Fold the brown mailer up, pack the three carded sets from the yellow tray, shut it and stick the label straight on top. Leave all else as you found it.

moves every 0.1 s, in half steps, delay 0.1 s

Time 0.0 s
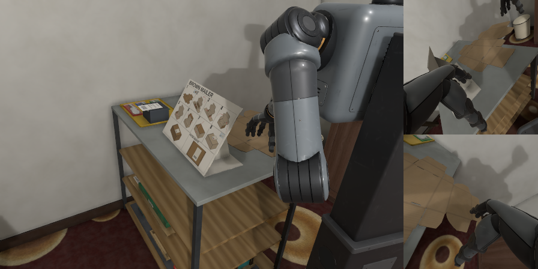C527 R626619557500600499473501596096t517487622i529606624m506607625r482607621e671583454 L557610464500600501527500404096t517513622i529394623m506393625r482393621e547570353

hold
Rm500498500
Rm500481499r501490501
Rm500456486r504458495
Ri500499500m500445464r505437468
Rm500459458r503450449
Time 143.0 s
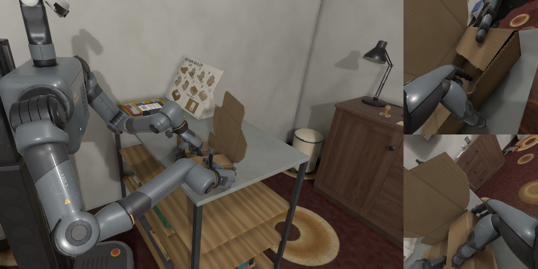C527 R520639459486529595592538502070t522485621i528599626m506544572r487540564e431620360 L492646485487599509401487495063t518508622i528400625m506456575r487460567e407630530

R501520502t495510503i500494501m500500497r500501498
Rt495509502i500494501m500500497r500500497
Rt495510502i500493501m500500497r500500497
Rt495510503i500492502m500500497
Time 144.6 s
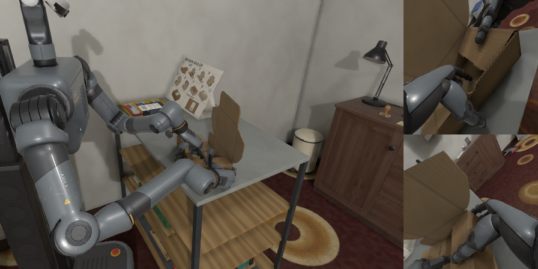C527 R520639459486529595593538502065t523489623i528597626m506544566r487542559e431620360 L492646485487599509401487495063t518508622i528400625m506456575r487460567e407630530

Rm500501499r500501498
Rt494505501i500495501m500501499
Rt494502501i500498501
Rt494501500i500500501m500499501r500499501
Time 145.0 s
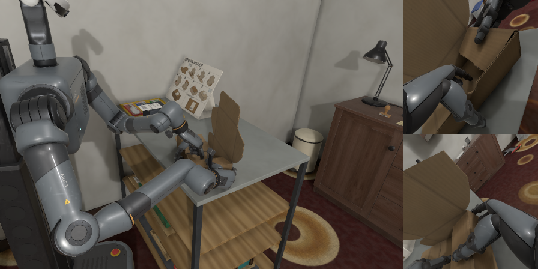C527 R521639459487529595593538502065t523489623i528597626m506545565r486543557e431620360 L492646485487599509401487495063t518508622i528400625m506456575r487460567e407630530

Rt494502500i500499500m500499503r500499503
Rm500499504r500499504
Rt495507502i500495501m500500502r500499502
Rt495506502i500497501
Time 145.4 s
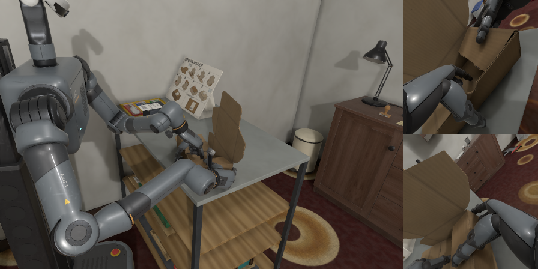C527 R520639459486529595593538502070t523485621i528599625m506544568r487541561e431620360 L492646485487599509401487495063t518508622i528400625m506456575r487460567e407630530

Ri500498501m500500501r500500501
Rt494505502
Ri500498501m500500502r500500502
Rt494504501m500500502
Rt494507502i499493501
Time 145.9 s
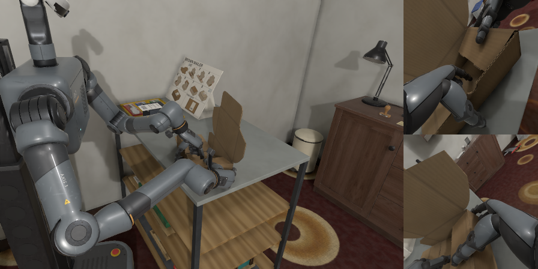C527 R521639459487529595593538502070t523486622i529602625m506544570r487541562e431620360 L492646485487599509401487495063t518508622i528400625m506456575r487460567e407630530

Rt494508502i499492502m500500499
Rr500500499 Lt499500500
hold
hold
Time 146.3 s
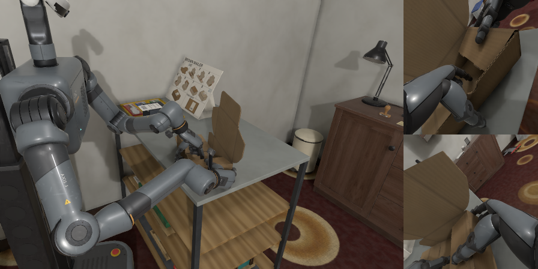C527 R521639459487529595593538501067t523488622i528599626m506544569r487541562e431620360 L492646485487599509401487495063t517508622i528401625m506456575r487460567e407630530

Rr500500499 L497508503
Rm500500499 L497496503
Rt494506502m500500498r500500498 L501484502t501500500
Rt494505501i500497500 L502470501
Rt494507502i500496501r500500499 L507438504i501490499
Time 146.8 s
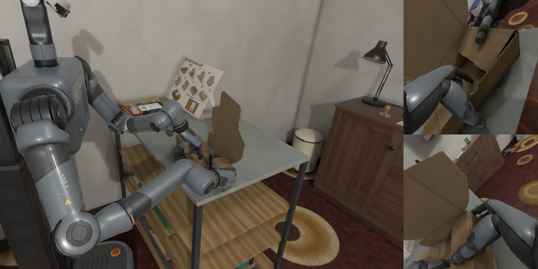C527 R521639459487529595592538501069t523486622i528599626m506544568r487541560e431621360 L491643485483598509401484496059t517508622i527410627m506456575r487460567e409629529

Rt495510503i500494501m500500501r500500501 L512416507499504502500t499504500i501486497
L513428511497518497500i501487497
L513454515494530493500t500503499
Rt494510503 L513464517491536492500t500501500
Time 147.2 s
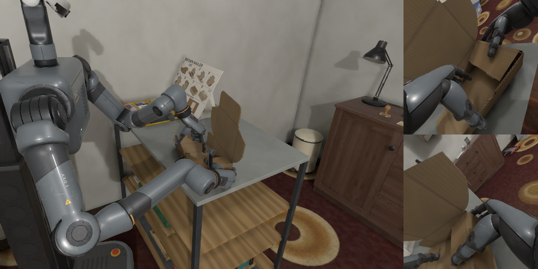C527 R521640459487529595592538501069t523485622i528598626m506544568r487541561e431620360 L493628487485598509401485505069t517512622i529396624m506456575r487460567e415625530

L516468512491536492500t500501500
Rt494511503i500494501 L519478507491536492500
Rm500500499r500500499 L521488502491536492500
Rt494512503i499493501 L526500497491534492500
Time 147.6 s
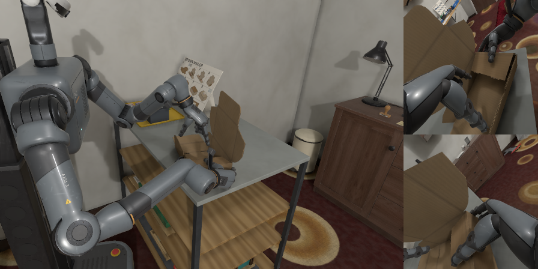C527 R521640459487529595592538502068t523486622i528597626m506544568r487541561e431620360 L497622489494600506406492533071t517513622i529395624m506456575r487460567e415623534

Rt494513503i499492501 L529510492491534492500
Rt494513503i499491501m500500498r500501499 L532518489491536492500
Rt494513503i499491501r500501498 L533522486491534492500
Rt494509502i500495500m500501498r500501498 L529526485491528492500
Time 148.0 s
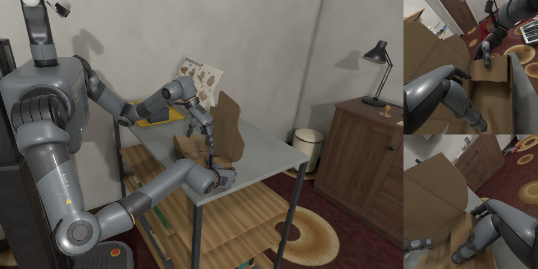C527 R521640460487529595592538501064t523489623i528595627m506544567r487542559e431620360 L504624487500600501418500558071t517513622i529395624m506456575r487460567e416622535

Rt494506502i500498500m500501498 L523530487492522494500
Rt494505501i500501499m500500499 L516540491
Rt494504501m500500501r500499501 L508550491500502500500
Rt494503501i501502499m500499503r500499502 L504550491
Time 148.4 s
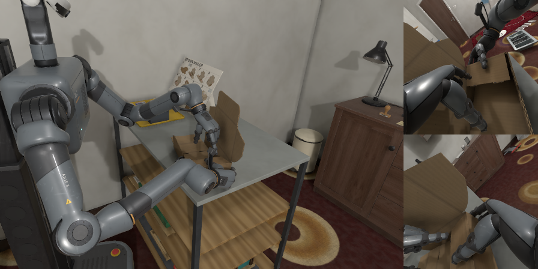C527 R521640460486529595592538502065t523488622i528595627m506545565r487542558e431620360 L508632484503600496427505568071t517513622i529395624m506456575r487460567e415623535

R498514499m500499504r500499503 L504546486
R495506497499500498500t494503501i501503499m500500504r500499503 L507544481500500500500
R493498498499502498500t494508502i500499500m500500503r500499503 L507542475
R493492498501504498500t495512503i500493501m500501500r500500501 L508534469
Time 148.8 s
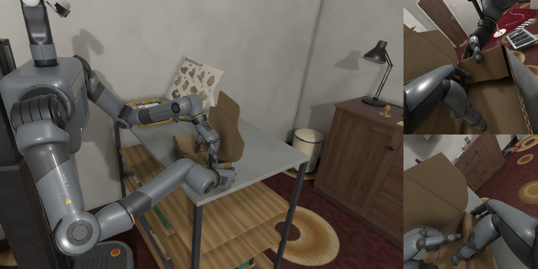C527 R520639459487530595592538501067t522487622i528597626m506544569r487541561e430621360 L509641480504600496427505568071t517513622i529394624m506456575r487460567e414625532

R493486498501504498500t496516504i499488502m500500497r500501498 L509522466i500501500
R494482500t497511503i499492501r500500497 L509510466
R492482502501502498500t498503501i500498500m500500497r500500497 L509504466i500497499
R493488504t499497499i500501499r500501498 L508502471i501492498r500499501
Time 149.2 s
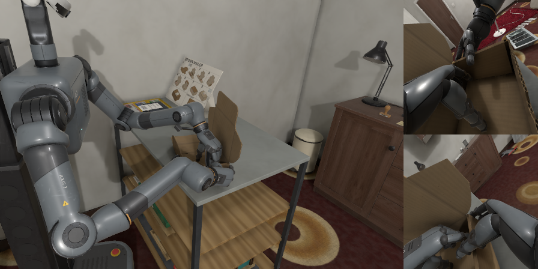C527 R520636459490530595593538498051t517500625i527590628m506544567r487541560e428622360 L511645473504600496427505568067t517513622i528402626m506456575r487461566e416625528

Rt500491498i501513497m500499508r500499507 L508496477i501489497
Ri502515496m500499509r500499508 L508494477i501486496
Ri501513496m500500508 L505494480i502483494r500499501
Ri500504499m500501508 Li502481493
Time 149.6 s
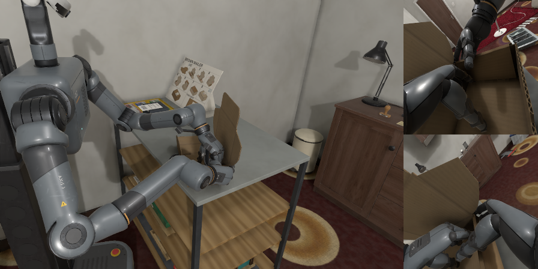C527 R519635458491529595593537498064t517492623i529602625m506543570r487540566e428621359 L512645470503600497426505567065t517513622i528405627m506456575r487460567e418624526

Ri500499500m500501506 Li502481492
Rm500501507 Li502481492
R500500500 L500500500500500500500i502481492
Rm500502507 Li502481491
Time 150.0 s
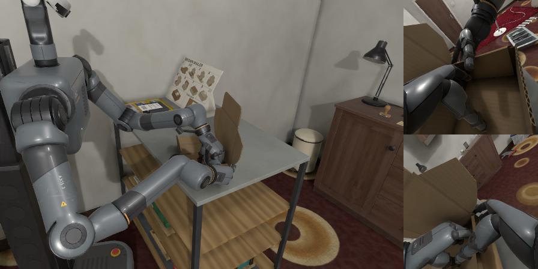C527 R519635458490529595593537498065t517491623i529602625m506543574r487540567e428621359 L512645469503600498426504567069t517513622i529399625m506456575r487459567e418624526

Li502483492
hold
Rm500500503
Rm500500502
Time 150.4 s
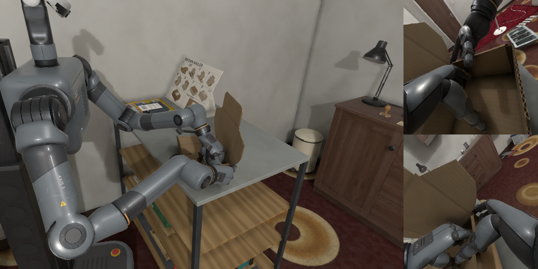C527 R519634457490529595593537498065t517491623i529602625m506544577r487540567e428621359 L512645470503600498426503567071t517513622i529394623m506456575r487459567e418624526

R496504507 L500492494
R493506512m500500501 L501488487495504497500
R490506515 L501484481493504496500
R491504513 L502486485
Rm500500503
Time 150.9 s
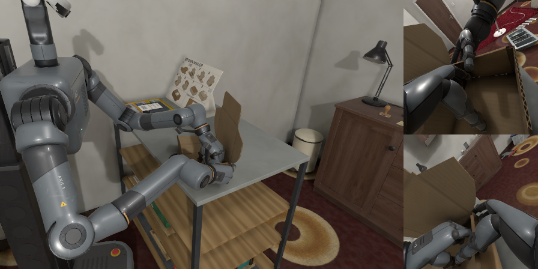C527 R519634458490530595593537498065t517491623i529602625m506544574r487540567e428621359 L512644469504600497426505567070t517513622i529397624m506456575r487459567e418624526

hold
hold
R495522510 L502494491i502482492
R495538510t500505500i500496500m500500502 L502496491
R495538510t500504501i500496501m500500502 Li502481491
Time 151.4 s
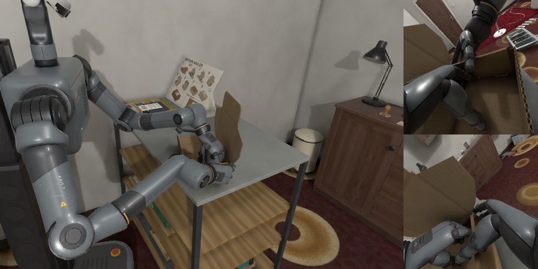C527 R518637458490530595593537498065t518491623i529602625m506544573r487540567e427622360 L512644469504600497426505567069t517513622i529398625m506456575r487459567e418624526

R496528509t499509502i500492502m500500501r500500499 L501496489
R496532509t497515502i499487502m500500498r500500497 L500498492i502480490
R496536509t496520502i499485501m500500497 L500498494
R496542507m500500497r500500497 L502498493i502481490
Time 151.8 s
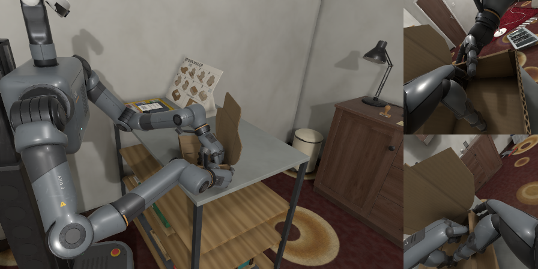C527 R519639459490529595593537498057t524494624i528593626m506544570r487540565e427622360 L512645469504600497426505567070t517513622i529395624m506456575r487459567e417625526

R495546506t493516501i499490500m500500497r500500497 L503498495
R495546506501498502500t491513501i500494500m500500497r500500497
Rt489509501i500498500m500500497r500500497
Rt488507501i500501500m500500497r500500497
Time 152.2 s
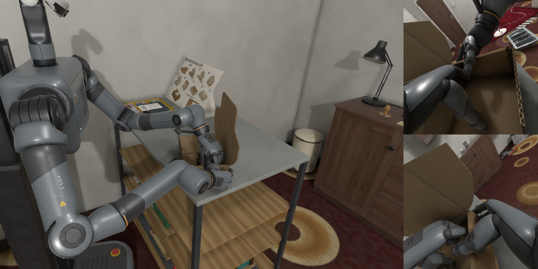C527 R519640459490529595593537498051t529497623i527587626m506544567r487540561e427622361 L512645470504600497426505567072t517513622i529393623m506456575r487459567e417625527

Rt487506501i500503500m500500498r500501498 Li502485492
Rt487508501m500500501r500501500
Rt486505501i500504499m500500502r500501502
R495534506499500498500t489501501i501508499m500499507r500499506 L504494493i502486493
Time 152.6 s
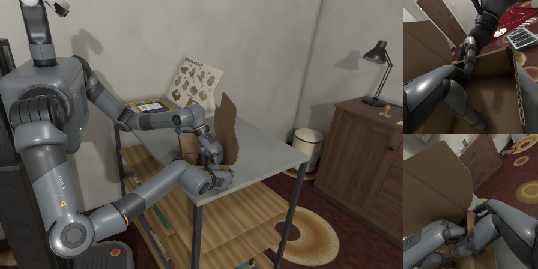C527 R519641459490530595592538498056t531495623i527590626m506544566r487541559e428622361 L512645470504600497426505567072t517513622i529393623m506456575r487459567e417625527

R496530501491502496500t486496500i501513499m500500507r500499506 L493490498
R496524495479506493500t484493498i501513498m500500507r500499505 L480484504
R495518491472508491500t482496498m500501506r500500503 L471480508i501489494
R497514488472508491500t481499499m500501507 L469474515i501494496
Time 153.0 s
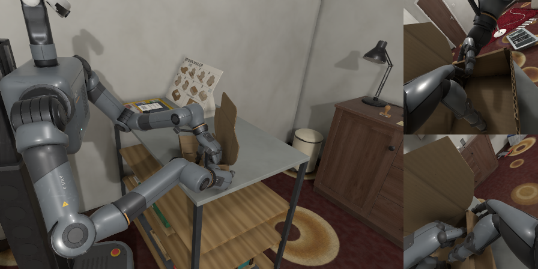C527 R519642458492541591592537491072t529485621i529604624m506544573r487540566e427623362 L509644471504600496426506567076t517513622i530385619m506456575r487459567e414626529

R499512490485506492500t483502500 L468454526i500500499
Rt482506500 L469436538i499508504
R499518496t483508500m500500502 L467430545501502502500i499509504
Rt484509500 L464436554501504502500i499507503
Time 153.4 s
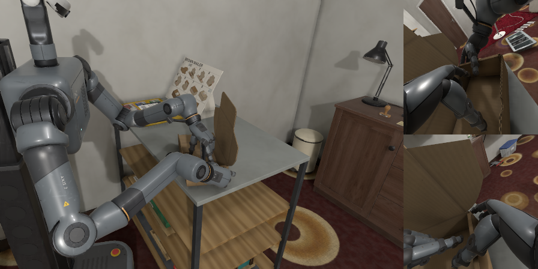C527 R519641456497550587593534484073t519485620i529605624m506544579r487540567e427624363 L501633477505600495427507568074t517513622i530389621m506456575r487459567e411626534

Rt485509501m500500501 L459456566501512502500
Rt485509501m500501500 L454478578503518503500i500502501
Rt486511501m500500499 L453490582503520503500e461498538
R499522498501498496500 L453494582503522503500e458498535
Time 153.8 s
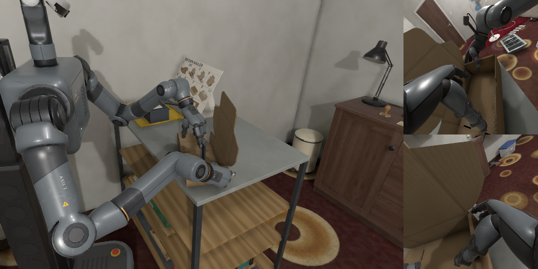C527 R519641456497550587593534484072t517487621i529605624m506545579r487540567e427624363 L491624492504600496434505575071t517513622i529394624m506456575r487459567e404625543

Rm500498498 L453496582503522503500e461494536
R501524498t487507500m500498497 L453498582501522504500e461492536
Rt487505499m500498497 L455498582501522504500e463492531
Rt487504498 L455498582503522503500e464486533
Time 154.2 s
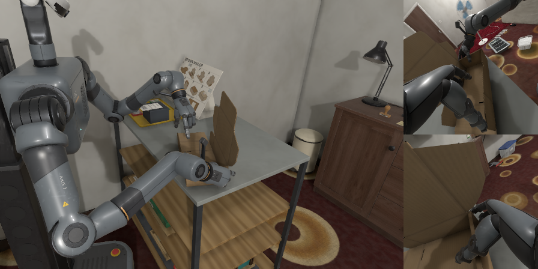C527 R518640456497550586593534484068t516490622i529605624m506545576r487540567e427624362 L480623510503600497447504585071t517513622i529395624m506456575r487459567e395624550

Rm500499498 L455498582504522505500e457470552
Rt488504499m500499499 L457496575503520503500e457460558
Rt488503499 L476496547e471472537
Rm500499500 L494500516501504502500
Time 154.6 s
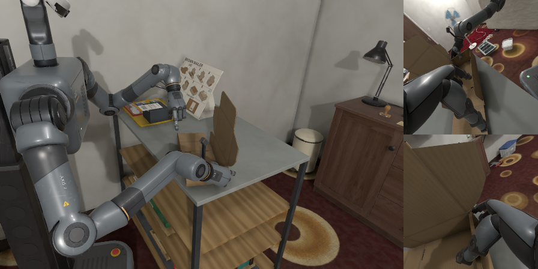C527 R519641457497550586593534484068t516490621i529605624m506544574r487540567e428624363 L470622527501600499460502591071t517513622i529395624m506456575r487459567e386618560

Rt489504500
hold
Rt490504500
hold
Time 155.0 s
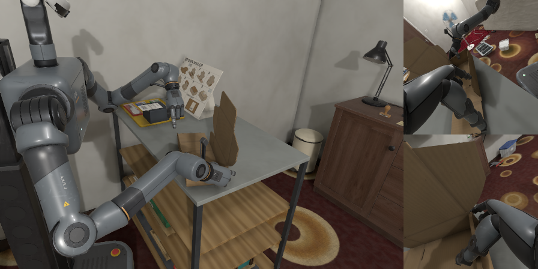C527 R519641457497550586593534484069t516488621i529605624m506543574r487540567e428624362 L470622527501600499461501592071t517513622i529395624m506456575r487459567e386617560

L504502501
Rt491505500m500500501 L506502500
hold
hold
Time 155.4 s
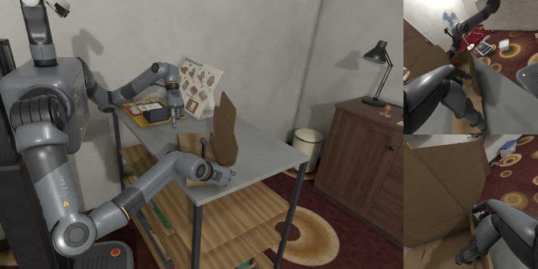C527 R519641457497550586593534484068t516490622i529605624m506543574r487540567e428624362 L470622527500600499461501592071t517513622i529395624m506456575r487459567e387617560

Rt491504500 L504502499
hold
Rt492504500
hold
Rm500501501
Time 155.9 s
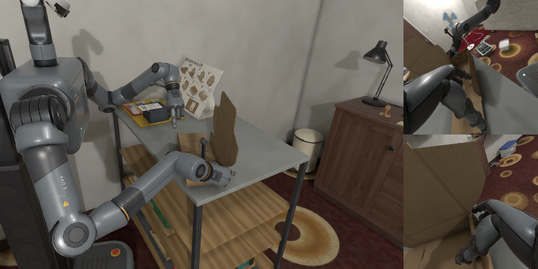C527 R518641457497550586593534484068t517490622i529605624m506543575r487540567e427624362 L470622527500600499461501592071t517513622i529395624m506456575r487459567e387617560

hold
Rt492503499
hold
Rm500500501
hold
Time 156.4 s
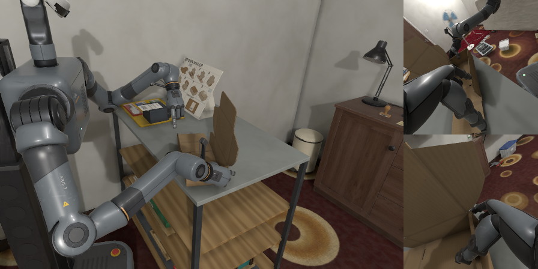C527 R518641457497550587593534484067t518491621i529605624m506544575r487540567e427624362 L470622527500600499461501592071t517513622i529395624m506456575r487459567e386617560

hold
hold
hold
L501536504
L498568509
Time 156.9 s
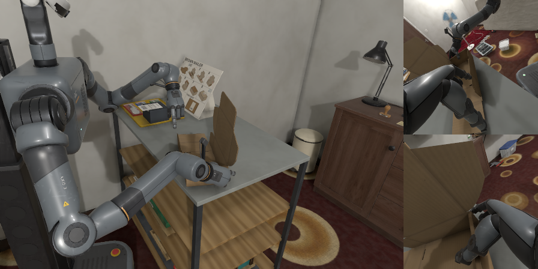C527 R519641457497550587593534484067t518491621i529605624m506544575r487540567e427624362 L470625528500600499461501592071t517513622i529395624m506456575r487459567e385618560

L499566511
L505546509
Rt490503500 L512526505
L522512504
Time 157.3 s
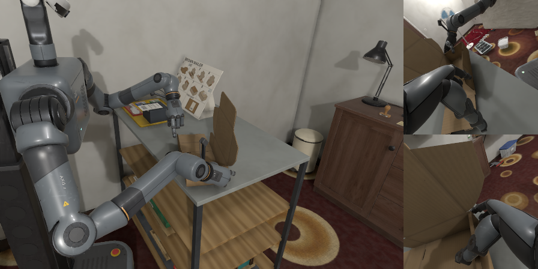C527 R518641457497550586593534484068t518490621i529605624m506544575r487540567e427624362 L470636530500600499461501592071t517513622i529395624m506456575r487459567e382620559

L539504505
Rm500499500 L552500501
L554498493
L550498486
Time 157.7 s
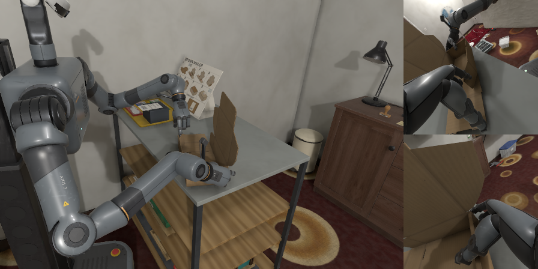C527 R519641457497550586593534484068t518490622i529605624m506544575r487540567e427624363 L480636530500600499461501592071t517513622i529395624m506456575r487459567e390618558

L539498478
L531500472
L524500468i500498499
L519502465
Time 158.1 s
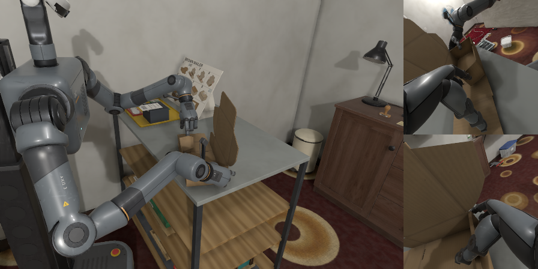C527 R519641457497550586593534484068t518490622i529605624m506543575r487540567e427624362 L486635524500600499461501592070t517513622i529396624m506456575r487459567e397618556

L514502463
Rm500500499 L507502460i501495498
L496502457
L487502454i501493497
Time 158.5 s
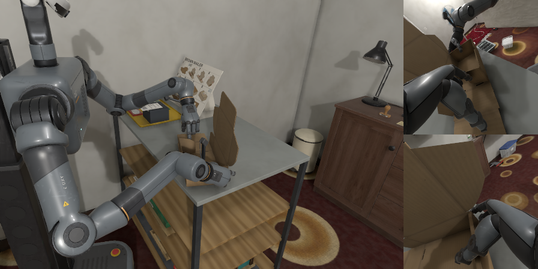C527 R519641457497550587593534484068t517490622i529605624m506544575r487540567e427624362 L487635516500600499460501592069t517513622i529399625m506456575r487459567e399619554

L473504456i501492497
L469500465i501492497
L495474483e508502493
Rm500500501 L525448501i501494498
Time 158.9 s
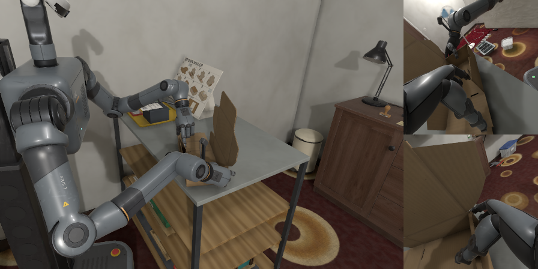C527 R518641456497550587593534484067t517490622i529605624m506544574r487540567e427624362 L482633509501600499460501592071t517513622i529393623m506456575r487459567e397621553

L532452516501492502500
L524472526501482502500i500499500
L516488539500472500500i500504501
L514494550500466500500
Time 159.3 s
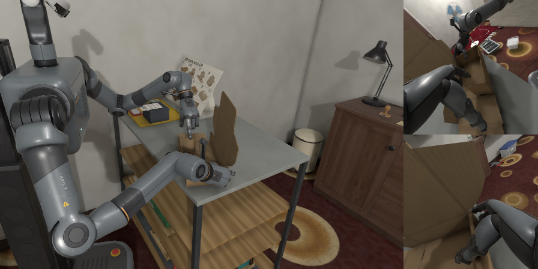C527 R518641457497550587593534484067t518490622i529605624m506544575r487540567e427624362 L487625514500600499449501586072t517513622i529392623m506456575r487459567e401619554

L515498552500464500500i500502501
Rm500501501 L516498549500462500500
L516500547500462500500
L518500547502464499500
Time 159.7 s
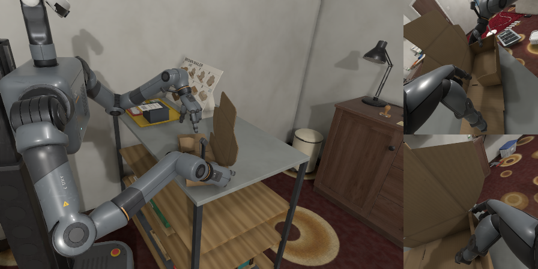C527 R518641457497550587593534484068t518490622i529605624m506544575r487540567e427624362 L490625525501600498427502568071t517513622i529395624m506456575r487459567e396619556

L521506544502464499500
L525512543500462500500
L530526539500462500500
Rt490503499 L535538536502464499500
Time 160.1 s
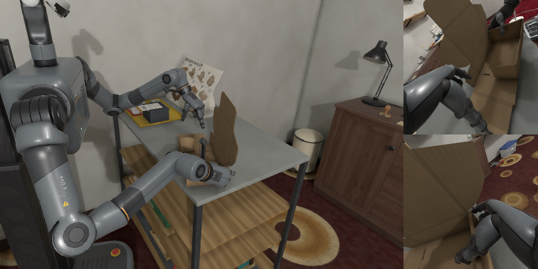C527 R518641457497550587593534484068t518490622i529605624m506544575r487540567e427624362 L495627535501600498410502545071t517513622i529395624m506456575r487459567e395620555

Rm500499500 L541544528502470499500
L544542516500476500500
Rt489503500 L544534500500486500500
L539524484
